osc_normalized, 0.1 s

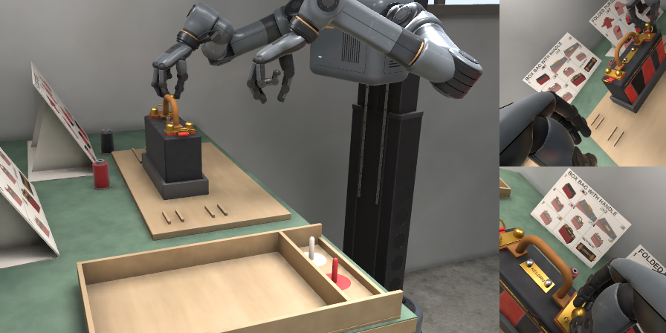R 620 -136 226, 0 0 -100, 100 -8 0, 12, tips 16 31 124, 25 60 125, 6 60 125, -14 43 57. L 600 266 288, -1 1 -100, -82 57 1, 22, tips 17 -27 124, 25 -66 125, 6 -66 125, -13 -41 66. Base. Camera 1334 1163 519, -57 -76 -32, -80 60 1

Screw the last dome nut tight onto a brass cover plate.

[0.007, 0.005, -0.063, 0.003, 0.014, 0.000, 0.99, 0.000, 0.000, 0.000, 0.000, 0.000, 0.000, 0.000, 0.000, 0.000, 0.000, 0.000, 0.000, 0.000, 0.000, 0.000, 0.000, 0.000, 0.000, 0.53, 0.000, 0.000, 0.000, 0.000, 0.000, 0.000, 0.000, 0.000, 0.000, 0.000, 0.000, 0.000, 0.000, 0.000, 0.000]
